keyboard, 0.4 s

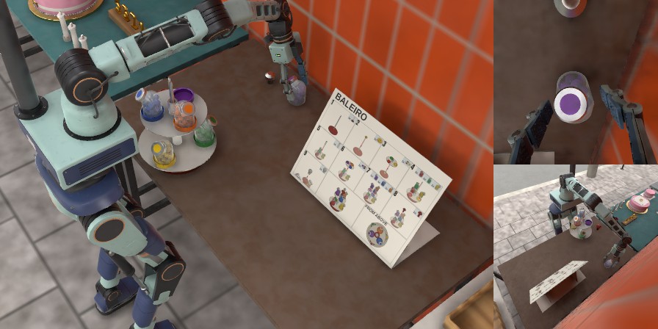R 162 1407 1574, 28 94 -18, 54 0 84, 80. Base. Camera 1463, 0 75 66, 100 0 0

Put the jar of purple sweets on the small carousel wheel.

> x35
